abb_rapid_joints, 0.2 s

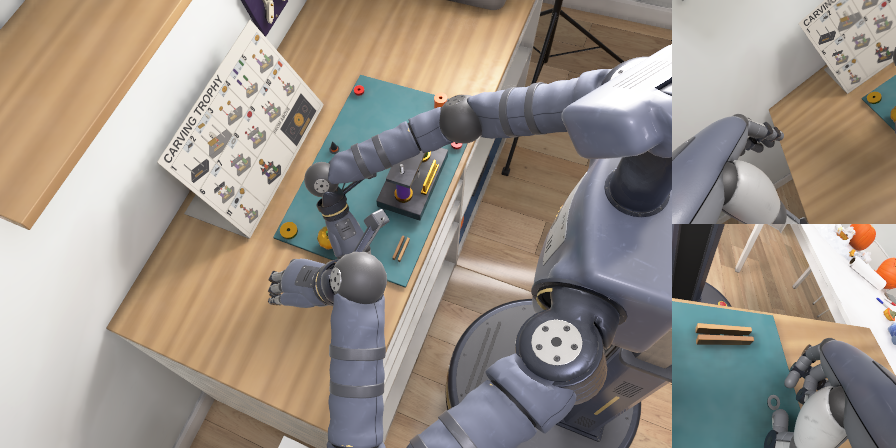R joints 58 2 -73 44 94 -85 -105, 502 21 818, 0 0 -100, -77 64 0, 14, tips 17 27 107, 17 67 108, 6 44 74, -10 40 66, -22 39 60. L joints 73 63 -48 133 68 -98 60, 447 240 1162, 0 0 -100, -100 0 0, 96, tips 15 12 123, 21 -106 124, 4 -106 125, -13 -107 122, -28 -104 102. Torso joints 762. Base. Camera 151 502 2114, 30 -36 -88, -90 -41 -13
T_ROB_R: MoveAbsJ [58.2,2.0,-73.1,43.7,93.7,-85.5,-105.4], vmax, fine, tool0;
T_ROB_R: g_MoveTo 13.8;
T_ROB_R: Set_thumb [17.0,26.6,106.7];
T_ROB_R: Set_index [17.1,67.2,108.1];
T_ROB_R: Set_middle [6.5,43.6,73.7];
T_ROB_R: Set_ring [-10.1,40.2,66.0];
T_ROB_R: Set_little [-21.6,39.2,59.6];
T_ROB_L: MoveAbsJ [72.9,63.1,-48.5,133.4,67.9,-98.1,60.2], vmax, fine, tool0;
T_ROB_L: g_MoveTo 96.0;
T_ROB_L: Set_thumb [15.1,12.0,123.1];
T_ROB_L: Set_index [21.1,-105.7,124.2];
T_ROB_L: Set_middle [4.0,-106.2,125.3];
T_ROB_L: Set_ring [-12.5,-106.9,121.6];
T_ROB_L: Set_little [-28.1,-104.4,102.2];
Set_torso [761.7];
Set_base [0.0,0.0,0.0];

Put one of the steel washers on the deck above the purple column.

T_ROB_R: MoveAbsJ [57.7,0.8,-73.9,40.6,93.9,-84.3,-107.5], vmax, fine, tool0;
T_ROB_R: g_MoveTo 6.9;
T_ROB_R: Set_thumb [18.0,31.6,106.7];
T_ROB_R: Set_index [18.1,62.2,108.1];
T_ROB_R: Set_middle [6.5,43.3,73.4];
T_ROB_R: Set_ring [-10.1,40.2,65.7];
T_ROB_R: Set_little [-21.4,38.8,59.2];
T_ROB_L: MoveAbsJ [72.8,63.1,-48.5,133.5,67.9,-98.1,60.3], vmax, fine, tool0;
